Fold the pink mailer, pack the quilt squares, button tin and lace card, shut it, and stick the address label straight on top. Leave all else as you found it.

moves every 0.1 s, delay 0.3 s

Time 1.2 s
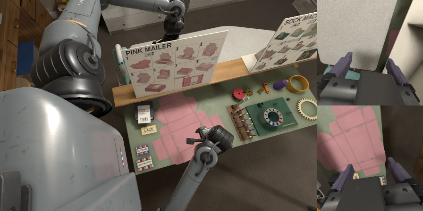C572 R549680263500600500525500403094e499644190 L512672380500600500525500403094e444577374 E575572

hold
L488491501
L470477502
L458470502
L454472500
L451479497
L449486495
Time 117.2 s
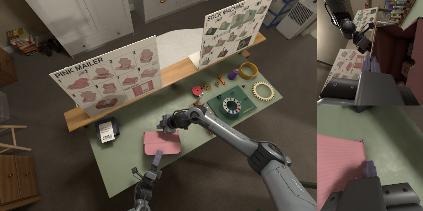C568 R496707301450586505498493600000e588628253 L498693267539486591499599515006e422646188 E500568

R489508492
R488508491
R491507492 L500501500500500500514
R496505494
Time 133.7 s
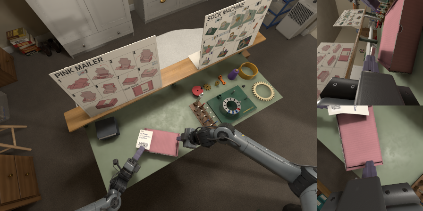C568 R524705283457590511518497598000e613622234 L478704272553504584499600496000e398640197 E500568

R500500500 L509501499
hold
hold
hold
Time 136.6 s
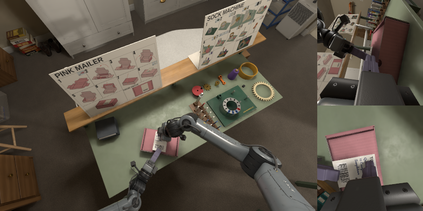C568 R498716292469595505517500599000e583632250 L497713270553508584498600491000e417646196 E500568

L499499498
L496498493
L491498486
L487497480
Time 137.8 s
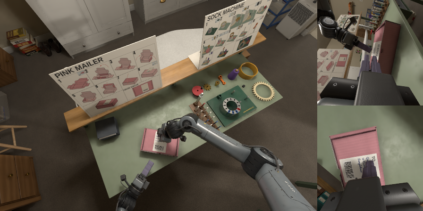C568 R498714288469595505517500599000e584632249 L486706253553510584498599489009e401640188 E500568

R500507500 L484488487500500500540
R500505499 L485488487500500500540
R500504499 L485488488501500500540
R500498499 L491492492
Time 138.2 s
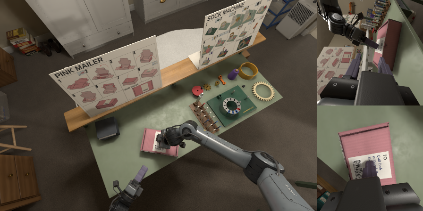C568 R497716282469595505517500599000e585634245 L478699246553510584498599489049e391633184 E500568

R500492495e503498503
R498491482
R496496470
R495503475
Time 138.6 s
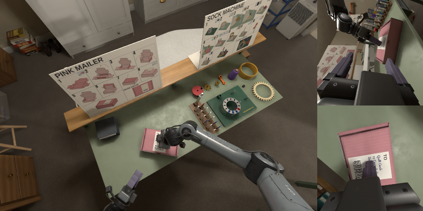C568 R497715282469595505517500599000e586633246 L473695242553510584498599490094e387630183 E500568

R498508491
R500509500
R500507500
R499504499
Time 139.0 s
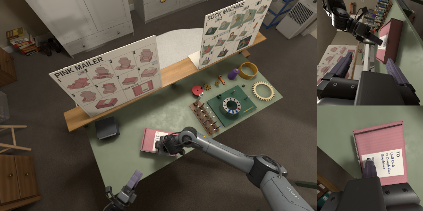C568 R495714273469595505517500599000e587634242 L473695241553510584498599490094e387630183 E500568

hold
R500504499
hold
hold
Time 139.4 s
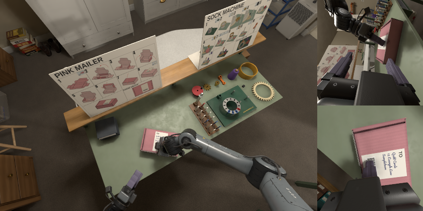C568 R495716273469595506517500599000e587635242 L473695242553510584498599490094e387630183 E500568

R500490499
R501477499500500500518
R510469500
R520469497500500500538
R529475495501501501500
R533483493503501503540
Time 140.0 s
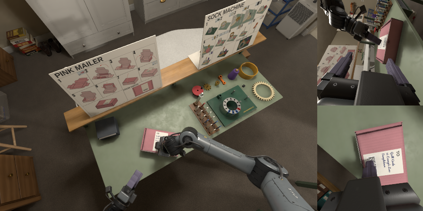C568 R496710272469595506517500599000e588634242 L473695242553510584498599490094e387630183 E500568

R536488492505500504526
R536490492505500505531
R536490493505501505500
R536490493506501505523
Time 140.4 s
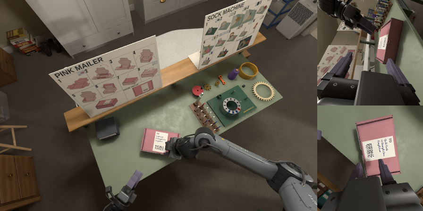C568 R511699269466593510518496598056e606627235 L473695242553510584498599490094e387630183 E500568

R536490493506501505500
R535490492505501505500
R535490492505500505500
R533491493505500505500
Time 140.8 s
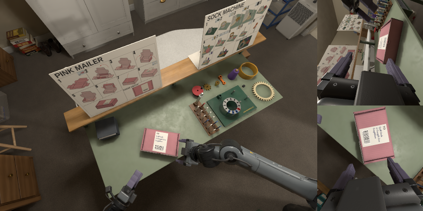C568 R525695266460590518520490598094e620618225 L473695242553510584498599490094e387630183 E500568

R520494496504500503500
R506498499
hold
hold
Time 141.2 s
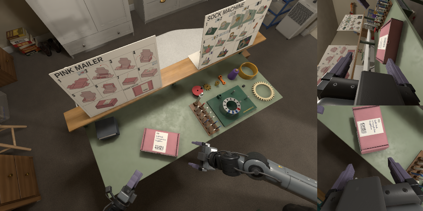C568 R541690263454585525521483596093e634599214 L473695242553510584498599490094e387630183 E500568

hold
hold
R500501500
R500501499
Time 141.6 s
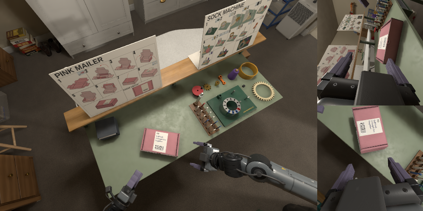C568 R540691263454585525521483596093e634599214 L473695242553510584498599490094e387630183 E500568

hold
hold
hold
hold
hold
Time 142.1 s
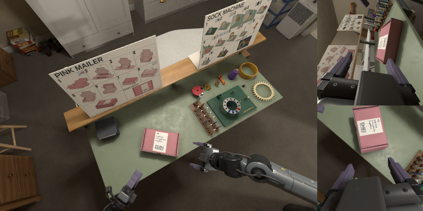C568 R540691262454585525521483596093e634599213 L473695242553510584498599490094e387630183 E500568

hold
hold
hold
hold
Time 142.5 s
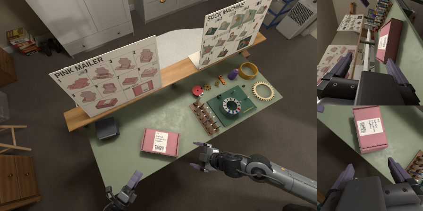C568 R540691263454585525521483596093e634599213 L473695242553510584498599490094e387630183 E500568

hold
hold
hold
hold
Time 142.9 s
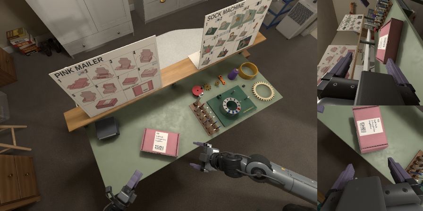C568 R540691263454585525521483596093e634599213 L473695242553510584498599490094e387630183 E500568

done
